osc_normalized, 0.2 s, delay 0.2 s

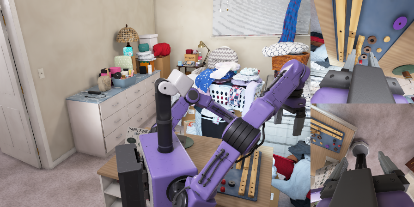R 497 -133 1339, 0 0 -100, 0 -100 0, 94. L 583 336 946, 12 21 -97, -86 51 0, 39. Base. Camera -139 -860 1770, 17 92 -34, 98 -20 -6

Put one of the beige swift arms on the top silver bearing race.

[0.000, 0.000, 0.000, 0.000, 0.000, 0.000, -1.00, 0.047, -0.085, -0.199, -0.012, 0.000, -0.047, 0.16, 0.000, 0.000, 0.000]
